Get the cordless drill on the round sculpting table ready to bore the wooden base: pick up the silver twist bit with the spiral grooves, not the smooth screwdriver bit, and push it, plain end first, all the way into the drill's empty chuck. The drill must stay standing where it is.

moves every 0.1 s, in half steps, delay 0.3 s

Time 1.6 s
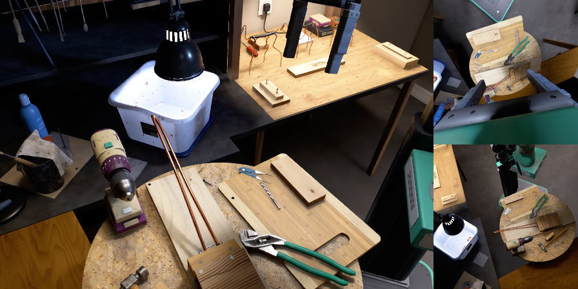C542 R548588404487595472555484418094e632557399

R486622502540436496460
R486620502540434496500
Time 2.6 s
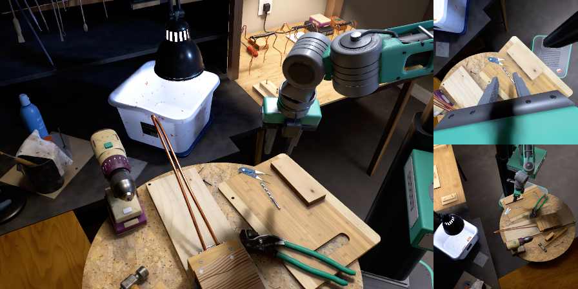C542 R540646405494596526599504511036e632558391

R490538498506478500500
hold
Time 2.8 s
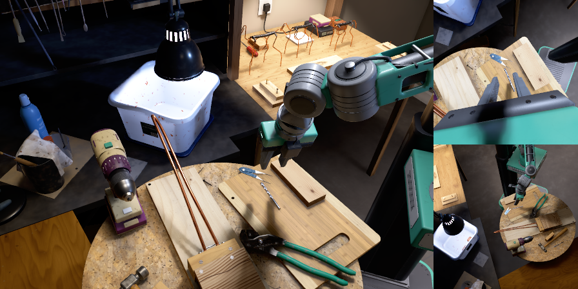C542 R538658404489594531595500532036e630559389

hold
R500500500
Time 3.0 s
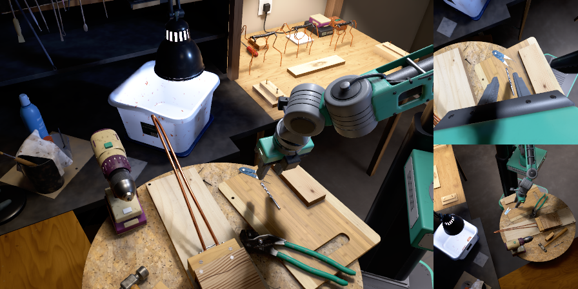C542 R537661404488594532593499537036e629560389

R500500500
R500504500500500500484
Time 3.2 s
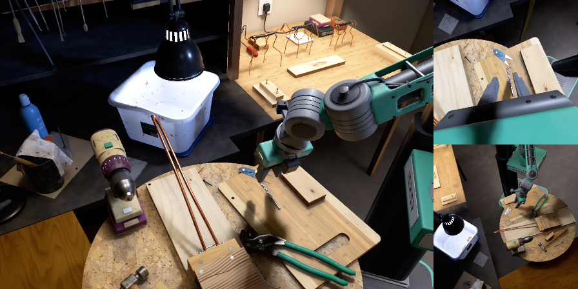C542 R537661404487594532592500539036e629560389

R502516500
R506534502
R510552502
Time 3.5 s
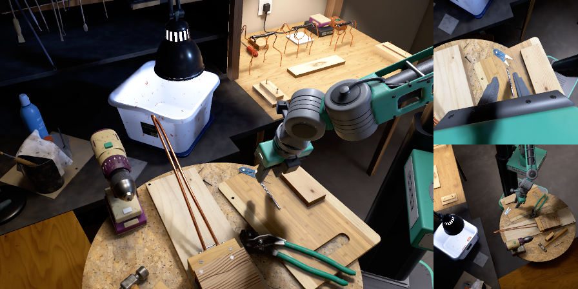C542 R537661404487594532592500539036e629560389

R510560502
R508552500
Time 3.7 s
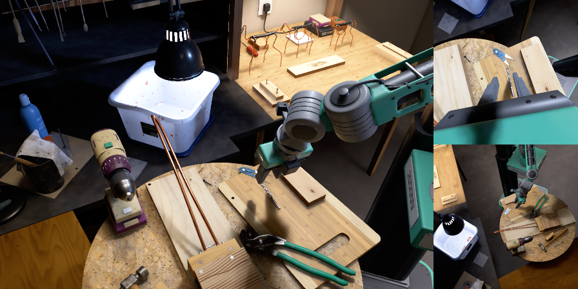C542 R538664404487594532592500539036e628561389

R502540500
R502526500
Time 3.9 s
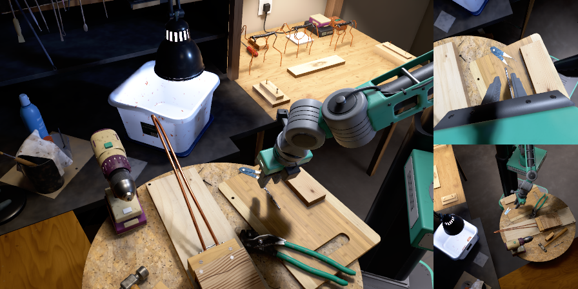C542 R539671404487594532592500539020e627561389

R500518500
R500508500
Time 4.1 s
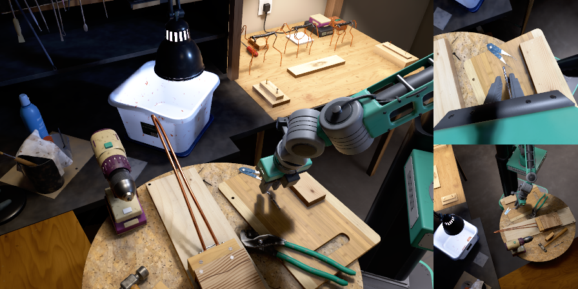C542 R539674404487594532592500539020e625562389

hold
R500504500
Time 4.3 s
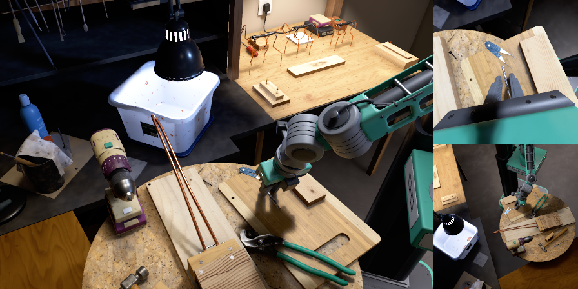C542 R539676404487594532592500539020e625563388

R500504500500500500480
hold
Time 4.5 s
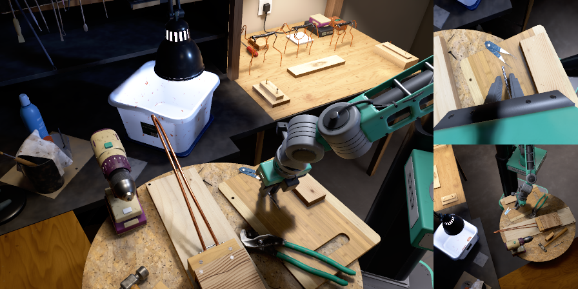C542 R539676404487594532592500539020e625563389

hold
hold
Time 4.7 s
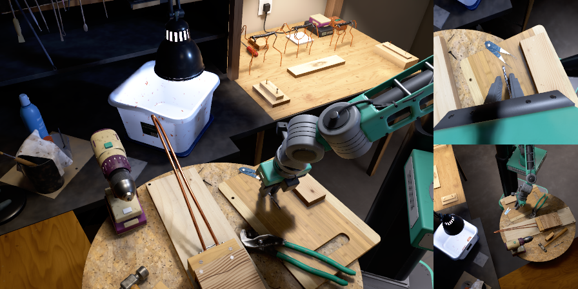C542 R539676404487594532592500539020e625563389

hold
hold
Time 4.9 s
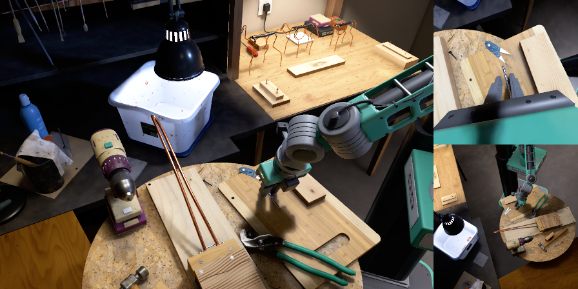C542 R539676404487594532592500538018e625563389

hold
hold
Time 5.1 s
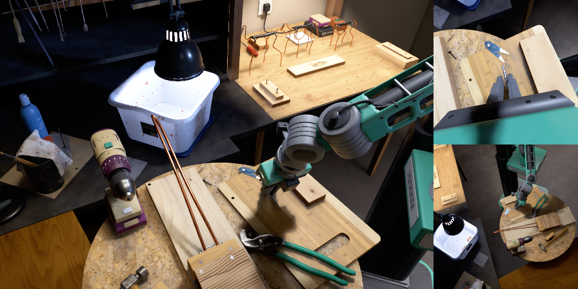C542 R539676404487594532592500539006e625563388

R498500500
R498482500
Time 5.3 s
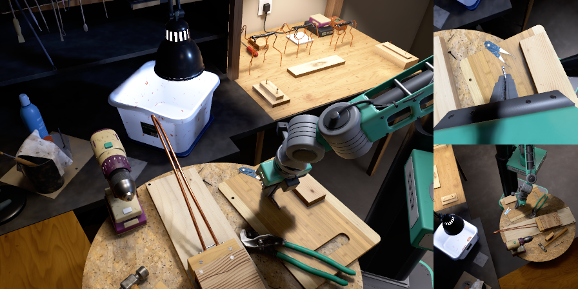C542 R539676404487594532592500539005e625563389

R498460500
R500432500
R502422500
R500432500
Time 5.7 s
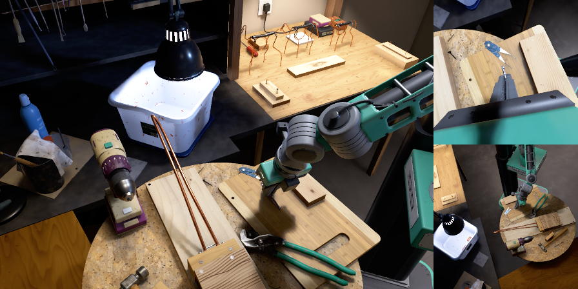C542 R539674404487594532592500539005e626562389

R500454500
R500476500
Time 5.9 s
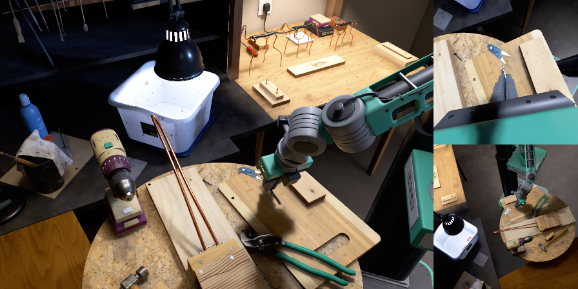C542 R539667404486594532592500539005e629560389

hold
hold
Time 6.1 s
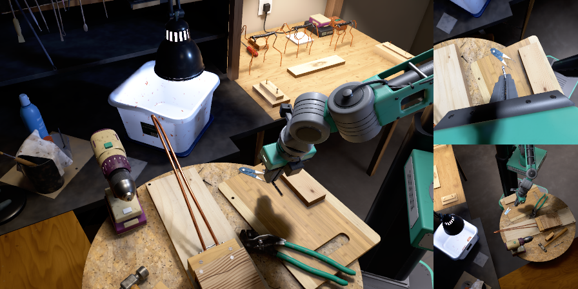C542 R539661404486594532592500539005e631559389

hold
R492492492496486500500
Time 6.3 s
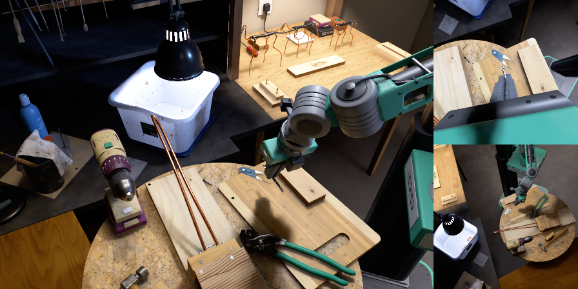C542 R539659404487594532592500539005e631559389

R484482482492470502500
R474470472488452504500
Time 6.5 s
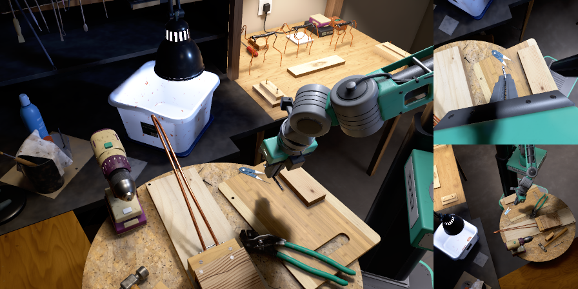C542 R539659404487594532592500539005e631559389

R468464464486440504500
R462462456488432506500
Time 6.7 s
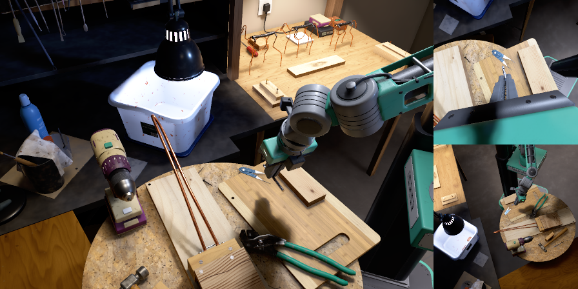C542 R538658403485594530590500544005e633558390

R460464452492428506500
R457466448496424508500
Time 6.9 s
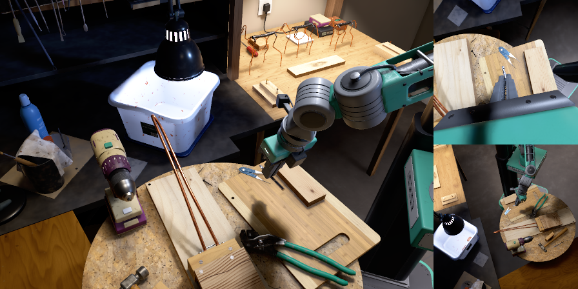C542 R535654400478595521578505563005e636557392

R455468446500424508500
R453470446506426508500
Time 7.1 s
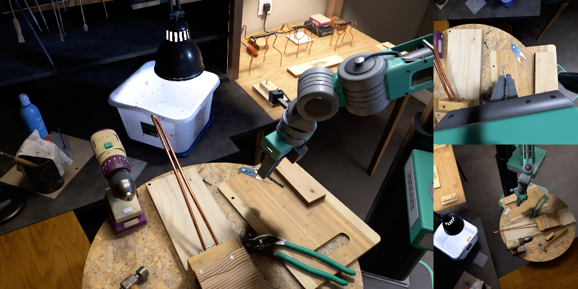C542 R532652396473595514566507575005e638556393

R455472446512428508500
R455474444516428508500
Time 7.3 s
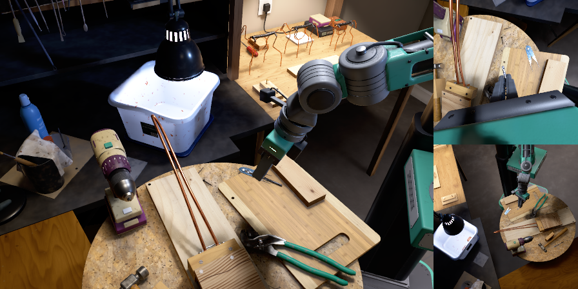C542 R528648391468595506544509590005e638556393

R455478446518428508500
R453480446520428508500
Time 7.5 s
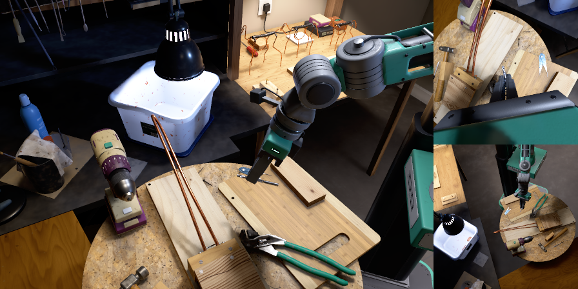C542 R523645386465594500520507598005e636557393

R453482446522428508500
R453482444522428510500
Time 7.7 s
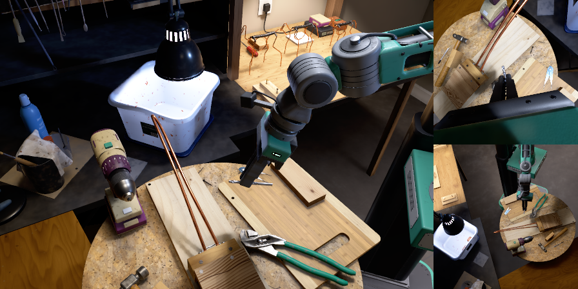C542 R519643381463593497496502600005e633558392

R453482446522430510500
R453482446522430512500
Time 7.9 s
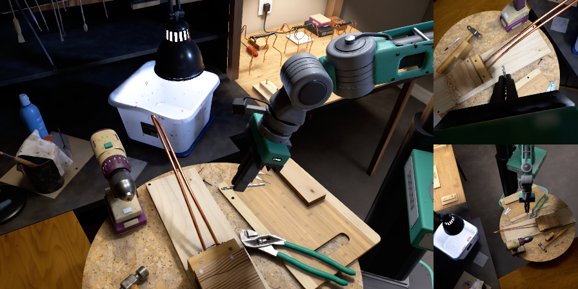C542 R514641375462592494471494596005e629559391

R451484444520430516500
R451486444518430520500
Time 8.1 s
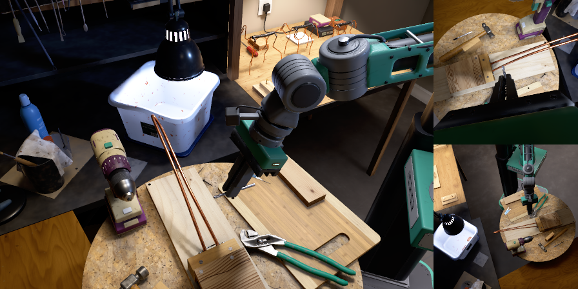C542 R509639369461592492445484582005e626561390

R449486447514430522500
R449486447512430526500
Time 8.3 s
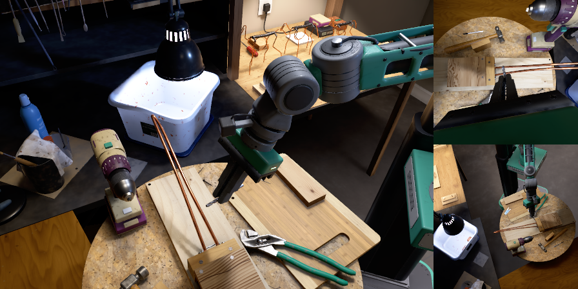C542 R504637363460591489428476565005e622563389

R447488447508432532500
R447488449502436538500
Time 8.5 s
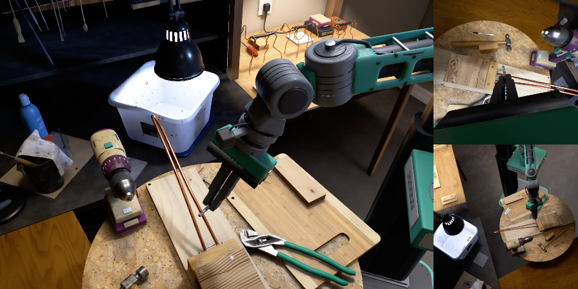C542 R499636358457589484417467545005e619565388

R447486451498438542500
R446488455494442546500
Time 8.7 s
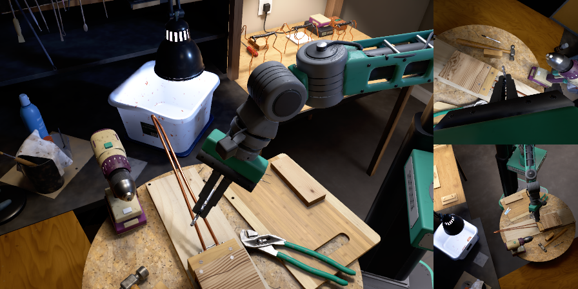C542 R495635354454586479413461529005e616567388

R446486461491444552500
R448488471487450554500
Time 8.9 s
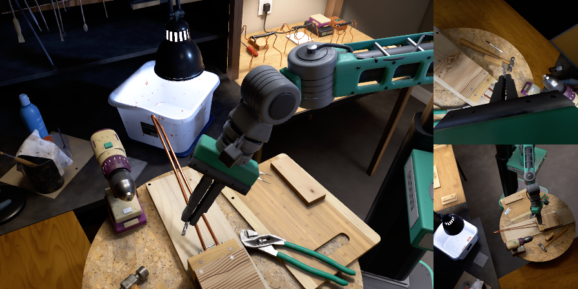C542 R490634349449580469414449510005e614569389

R450488483485452556500
R456492498487460552500
